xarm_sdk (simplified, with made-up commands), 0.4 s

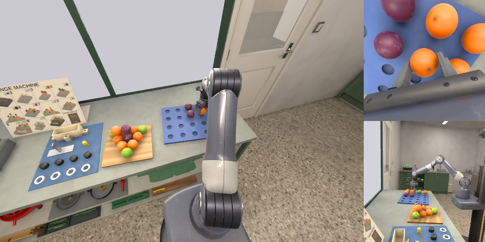R 613 -194 55, 8 4 -100, 51 -86 1, 53. Base. Camera 17 130 704, 63 -19 -75, -29 -96 0
arm.set_servo_cartesian([613.2, -194.0, 54.5, 179.4, -5.3, 30.6])
arm.set_gripper_position(412)
base.move(0.0, 0.0, 0.0)

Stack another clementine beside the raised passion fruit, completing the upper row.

arm.set_servo_cartesian([607.8, -135.3, 118.7, 179.9, -5.3, 32.4])
arm.set_gripper_position(385)
base.move(-0.1, 0.1, 0.0)
